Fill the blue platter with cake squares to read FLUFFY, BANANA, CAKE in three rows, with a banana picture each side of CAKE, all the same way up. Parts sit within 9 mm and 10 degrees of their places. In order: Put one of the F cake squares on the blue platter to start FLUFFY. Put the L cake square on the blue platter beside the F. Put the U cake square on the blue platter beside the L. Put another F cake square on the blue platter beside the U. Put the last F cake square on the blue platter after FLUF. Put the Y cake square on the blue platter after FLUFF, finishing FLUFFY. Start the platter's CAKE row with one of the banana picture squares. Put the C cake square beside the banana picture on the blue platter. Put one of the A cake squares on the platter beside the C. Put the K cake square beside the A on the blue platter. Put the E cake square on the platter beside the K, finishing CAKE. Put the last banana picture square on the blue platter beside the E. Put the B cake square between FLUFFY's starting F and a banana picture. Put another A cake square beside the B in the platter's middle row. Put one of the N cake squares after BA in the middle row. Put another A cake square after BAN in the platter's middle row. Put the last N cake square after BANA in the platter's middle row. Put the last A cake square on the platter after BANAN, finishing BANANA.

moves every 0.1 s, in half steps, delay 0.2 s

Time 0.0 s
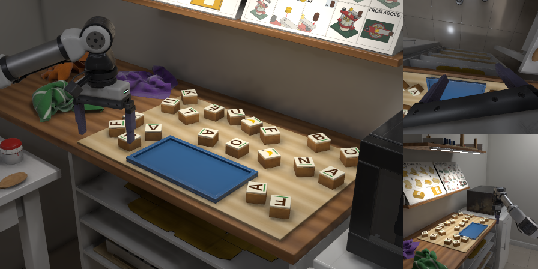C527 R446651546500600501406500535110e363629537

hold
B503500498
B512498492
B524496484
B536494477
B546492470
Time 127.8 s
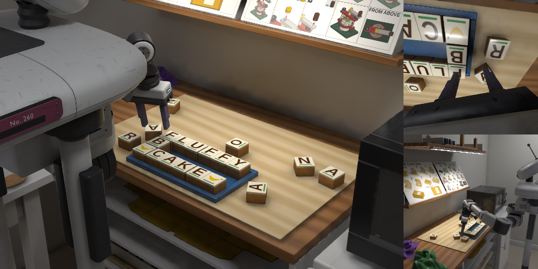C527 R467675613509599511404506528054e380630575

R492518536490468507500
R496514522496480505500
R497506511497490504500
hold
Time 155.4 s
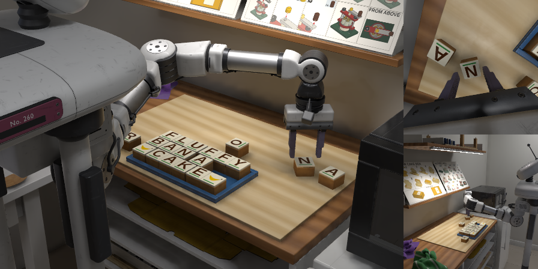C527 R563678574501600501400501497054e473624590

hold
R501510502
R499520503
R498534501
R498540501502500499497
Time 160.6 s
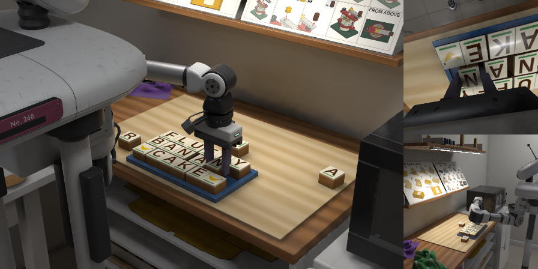C527 R507685565500600501425500566039e423631597

R495504503
hold
hold
hold
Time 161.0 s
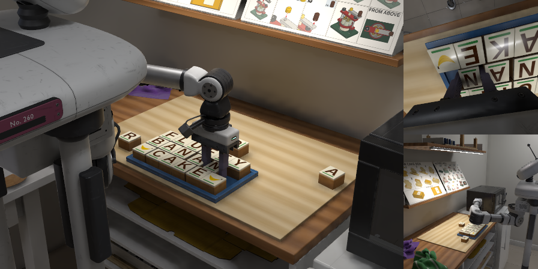C527 R506687566500600501425500566039e422632597

hold
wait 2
R500490500
R500478500
R501468502
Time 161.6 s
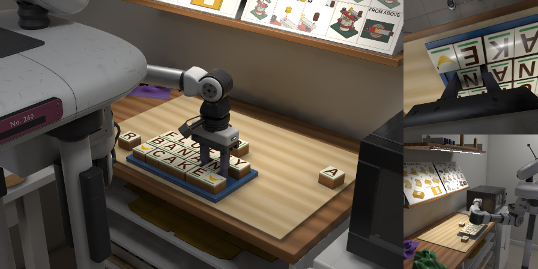C527 R506687566500600501425500566048e421632597

R503464501
R513460500
R529462498500502500506
R553470497
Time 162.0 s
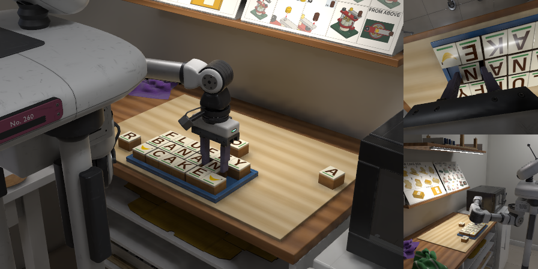C527 R506681566500600501425500566048e422629597

R575478496500504500500
R596490494500506500500
R612498492500506500500
R621500492500506500500
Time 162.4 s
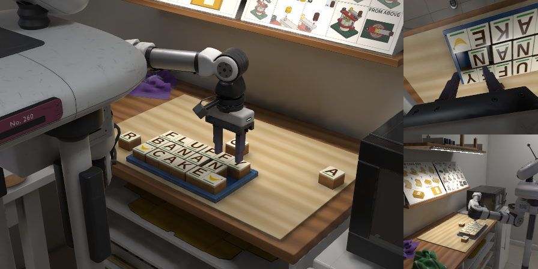C527 R517674565500600500426500567054e433625597

R625500492501506497500
R628502493501506497500
R627506491501506497500
R619514493502506499500
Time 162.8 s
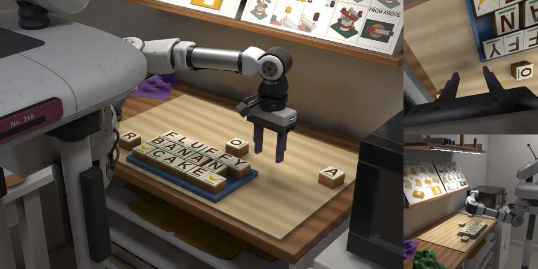C527 R542673564500600500429500571054e458624595

R607518492502506499500
R588522494501504497500
R564522497501502497500
R538516500
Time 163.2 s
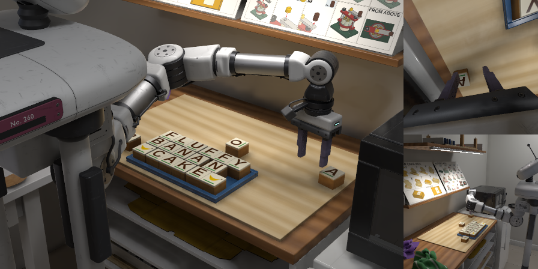C527 R570676561500600500433500574054e485627586

R521508500
R509502500
hold
hold
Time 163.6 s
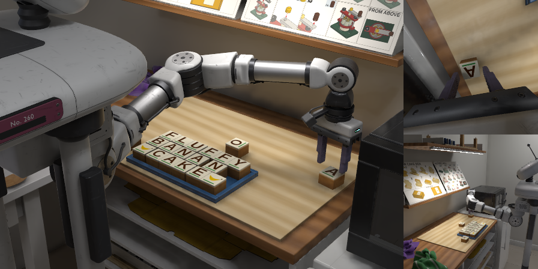C527 R577678561501600500433500574054e489629583

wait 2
R500510500500502500500
R500522500
R498534501
R498540501500500500497
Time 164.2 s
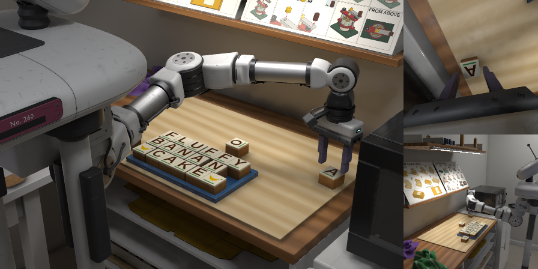C527 R577680561501600500434500575054e490630583

R500534500
R502522499
R500508500500500500497
R500502500
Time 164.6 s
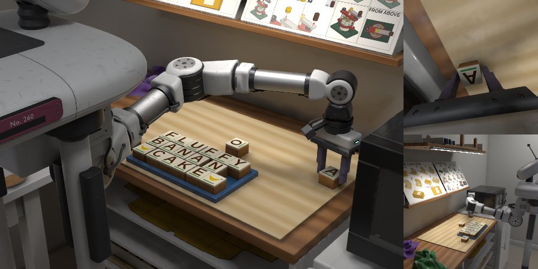C527 R577687561501600500434500575051e489633584

R500500500500500500497
hold
R500500500500500500497
hold
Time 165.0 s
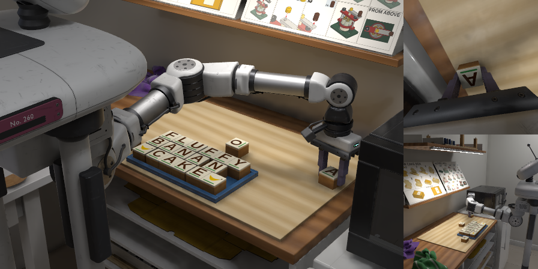C527 R577688561501600500434500575045e489633584

hold
R500500500500500500497
hold
hold
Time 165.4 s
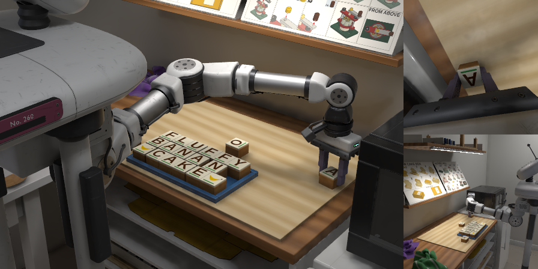C527 R577688561501600500434500575041e489633584

hold
R500494500500500500497
R500484500500500500496
R500468500500500500509
R497456499500500500497
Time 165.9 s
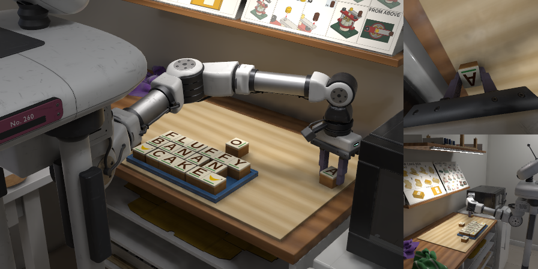C527 R577687561501600500434500575039e489633584

R486450499
R470452500500498500500
R446458497500496500496
R423468496500494500509
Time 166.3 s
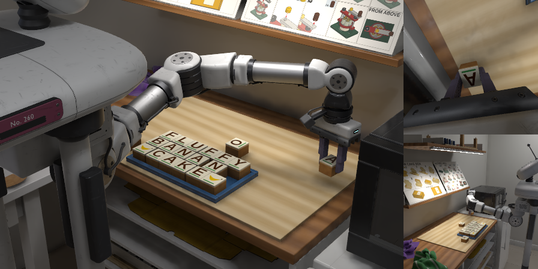C527 R575678561501600501434500575037e488629584

R399478493500494500497
R380488492498494501496
R370494490498492501509
R368498491498492501500
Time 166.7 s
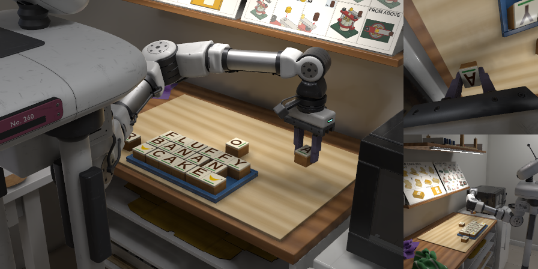C527 R557672560502600501431500572036e475624590

R374500490499492503500
R384502492499494503500
R408502493499494503500
R431504494
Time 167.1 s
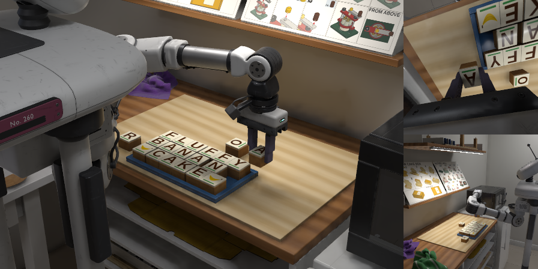C527 R527672558501600501426500568036e445623597

R457504496
R477504499500498500500
hold
hold
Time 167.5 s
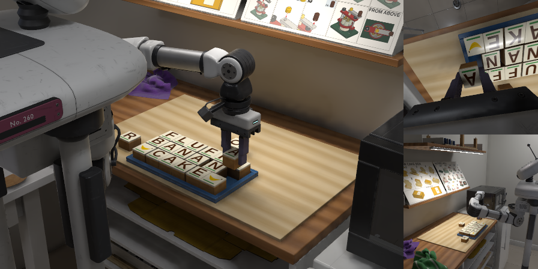C527 R517672557501600501425500566037e436623597

R500500500
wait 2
R500514500498500501500
R499530498496500502500
R499546498
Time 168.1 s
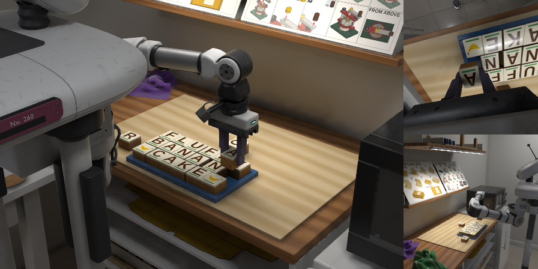C527 R516673557501600501425500566036e435623597

R500550500e502516504
R494540506
R488522511
R486508512
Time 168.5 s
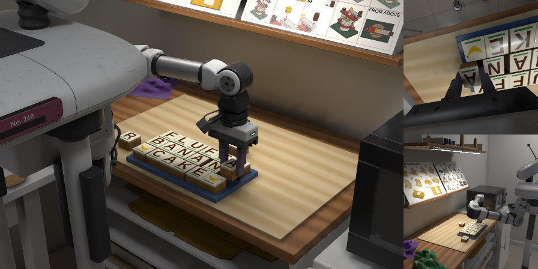C527 R516682557500600499425500566036e435628598

R488504511
R494508506
R496514502501500502500
R500512500
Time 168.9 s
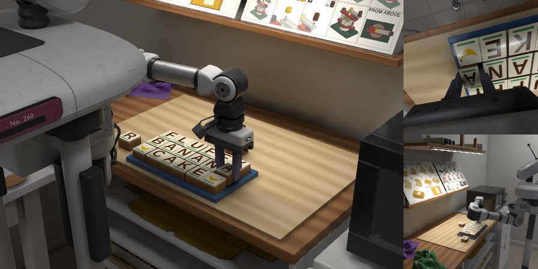C527 R514684559500600499425501566036e432629598

R502508499500500500511
R502504499
hold
hold
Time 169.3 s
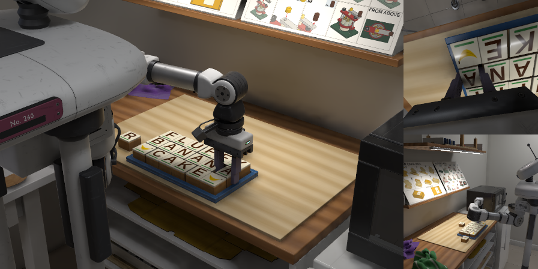C527 R514687560499600500425500566037e432630598

hold
hold
hold
hold
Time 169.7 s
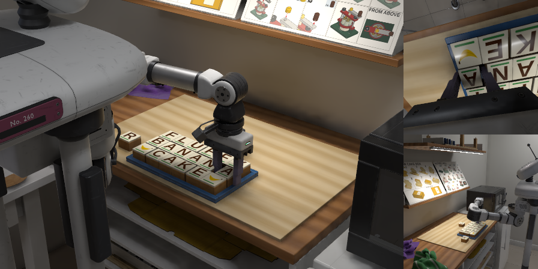C527 R514687560500600500425500566047e432630598

R500492500
R500480500
R500466500
R500454500500500500532
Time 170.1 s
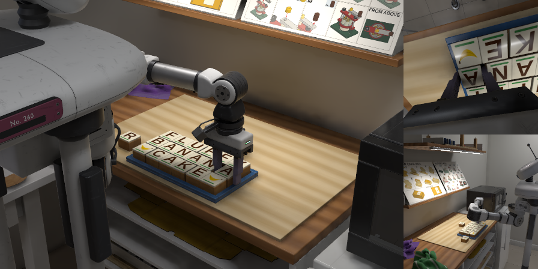C527 R514685560500600500425500566047e432629598

R500442500
R500432500
R500430500
R501436502
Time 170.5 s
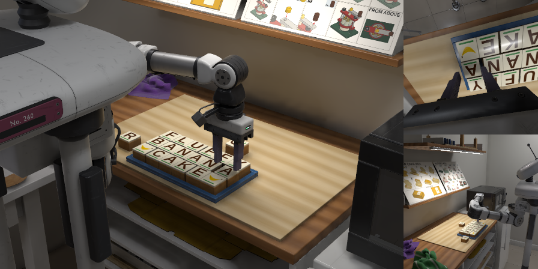C527 R514673559500600500425500566047e432624597

R500452500
R500470500
R500486500
hold
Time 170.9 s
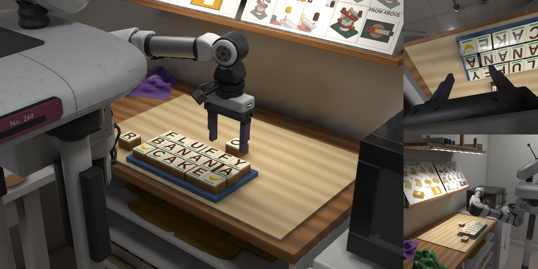C527 R514663559500600500425500566079e432620596

hold
hold
hold
hold
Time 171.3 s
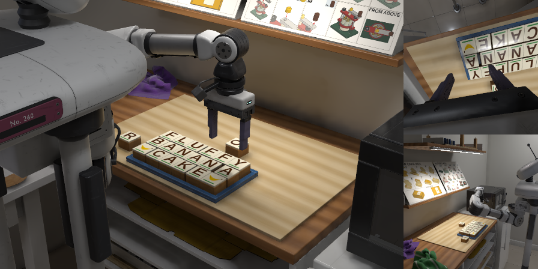C527 R514662559500600500425500566079e432619595

hold
hold
hold
hold
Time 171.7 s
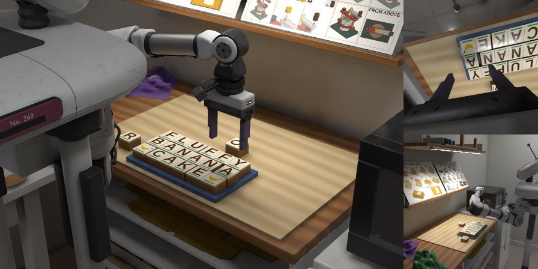C527 R514662559500600500425500566079e432619595

done
